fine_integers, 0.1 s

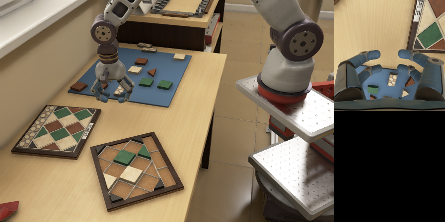R 824 -244 58, -1 1 -100, 85 -53 -1, 34, tips 18 -25 131, 18 25 131, -18 25 131, -18 -25 131. Base. Camera 1085 645 670, -37 -72 -59, -89 46 0
82447,-24425,5820,-27378,-15157,47,3414,1806,-2490,13080,1842,2525,13072,-1842,2516,13066,-1843,-2499,13079,0,0,0

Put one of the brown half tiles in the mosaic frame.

82505,-29202,5836,-27977,-14234,27,3411,1808,-2483,13081,1842,2535,13063,-1842,2462,13059,-1842,-2471,13066,4,-6,-4
